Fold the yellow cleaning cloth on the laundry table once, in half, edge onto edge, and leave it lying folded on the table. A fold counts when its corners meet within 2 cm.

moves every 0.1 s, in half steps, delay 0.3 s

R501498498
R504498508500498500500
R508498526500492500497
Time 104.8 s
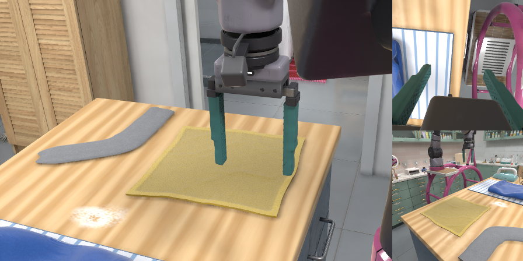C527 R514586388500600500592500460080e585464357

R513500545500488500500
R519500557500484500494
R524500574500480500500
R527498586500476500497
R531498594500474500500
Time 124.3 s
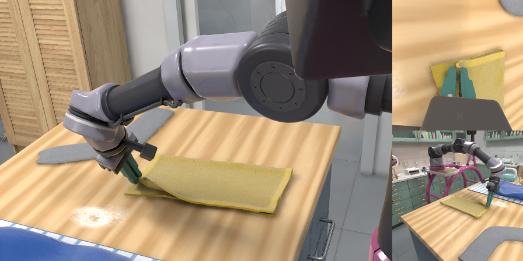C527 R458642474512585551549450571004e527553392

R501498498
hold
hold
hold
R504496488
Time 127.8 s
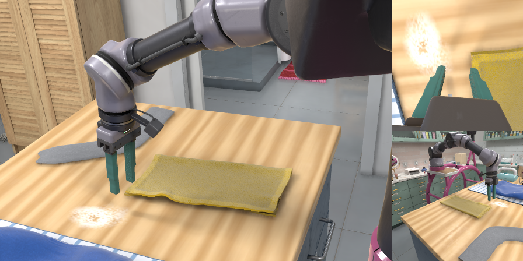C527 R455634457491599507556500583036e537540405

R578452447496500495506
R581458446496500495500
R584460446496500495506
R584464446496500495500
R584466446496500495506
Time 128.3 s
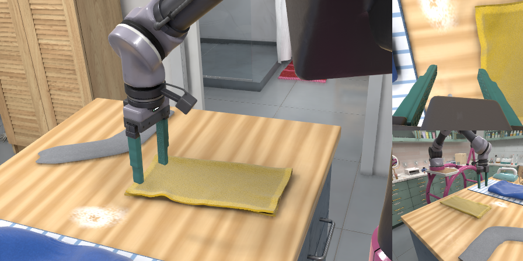C527 R473619443494600505556500583062e549510399

R583470447
R580474451496500495504
R571478456
R559482462497500498500
R547486471497500498500
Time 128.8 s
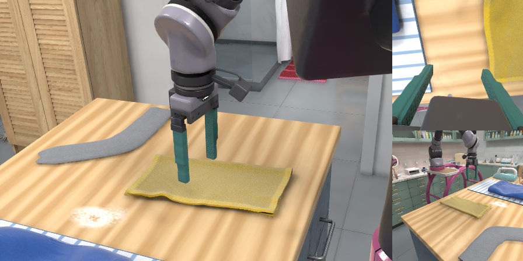C527 R496611429497600502556500583078e563489391

R533490480
R517494488500500497500
hold
hold
hold
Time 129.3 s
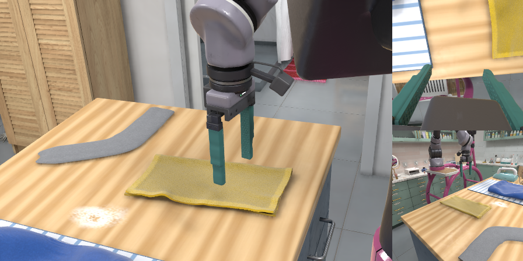C527 R509607421499600500556500583078e573479386

hold
hold
hold
R498498499
hold
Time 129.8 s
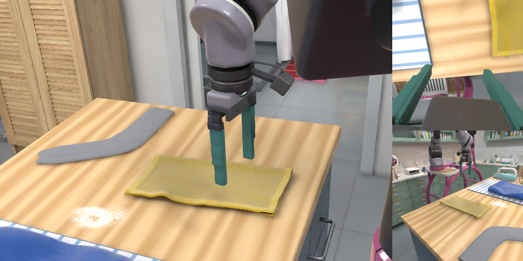C527 R509607421500600500556500583078e573479386

hold
hold
hold
hold
hold
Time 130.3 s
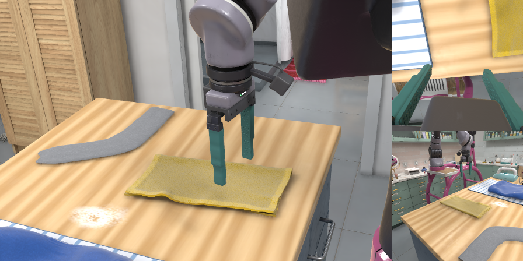C527 R509607421500600500556500583078e573479386

hold
hold
hold
hold
hold
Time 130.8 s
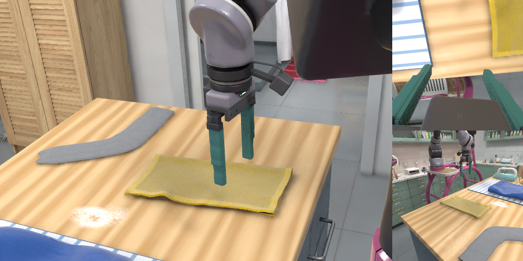C527 R509607421500600500556500583078e573479386

hold
hold
hold
hold
hold
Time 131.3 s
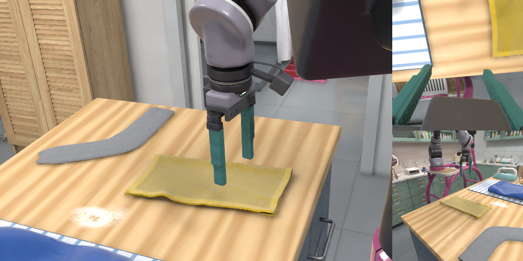C527 R509607421500600500556500583078e573479386

hold
hold
hold
hold
hold
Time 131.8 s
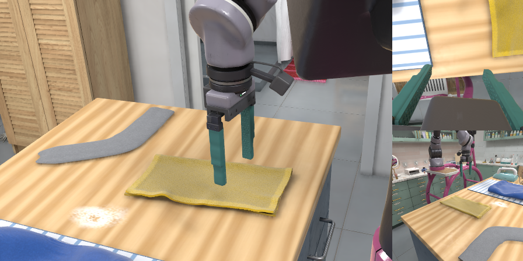C527 R509607421500600500556500583078e573479386

done
